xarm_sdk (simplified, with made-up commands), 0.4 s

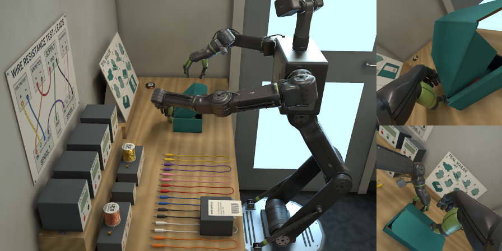R 463 -102 255, 20 1 -98, 98 10 20, 45, tips 15 17 124, 21 76 125, 4 76 125, -13 77 122, -27 79 109. L 575 -63 48, -8 -13 -99, 7 99 -13, 34, tips 15 -22 124, 21 -71 126, 4 -72 125, -13 -72 122, -28 -74 109. Base. Camera 449 1630 1051, 2 -85 -53, -100 -3 0
right.set_servo_cartesian([463.0, -102.0, 254.8, 168.7, 0.4, 95.9])
right.set_gripper_position(394)
right.move_thumb(15.2, 16.8, 124.5)
right.move_index(20.7, 76.2, 125.4)
right.move_middle(4.0, 76.5, 125.5)
right.move_ring(-12.5, 76.8, 121.7)
right.move_little(-27.4, 79.0, 108.9)
left.set_servo_cartesian([575.0, -62.6, 47.7, -172.2, -3.8, 175.4])
left.set_gripper_position(301)
left.move_thumb(14.6, -22.3, 124.2)
left.move_index(21.3, -71.2, 125.8)
left.move_middle(3.9, -71.5, 124.9)
left.move_ring(-12.7, -72.2, 121.7)
left.move_little(-27.7, -74.1, 109.0)
base.move(0.0, 0.0, 0.0)

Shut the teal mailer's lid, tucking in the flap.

right.set_servo_cartesian([450.2, -103.8, 227.8, 167.8, 0.7, 97.6])
right.set_gripper_position(391)
right.move_thumb(15.1, 17.1, 124.4)
right.move_index(20.8, 76.7, 125.3)
right.move_middle(4.1, 76.1, 125.7)
right.move_little(-27.5, 79.1, 108.9)
left.set_servo_cartesian([574.9, -62.2, 47.7, -172.2, -3.7, 175.4])
left.set_gripper_position(304)
left.move_thumb(14.7, -22.3, 124.9)
left.move_index(21.5, -71.3, 125.0)
left.move_middle(3.9, -71.6, 124.9)
left.move_ring(-12.1, -71.7, 121.1)
left.move_little(-27.6, -74.6, 109.5)
base.move(0.0, 0.1, 0.0)
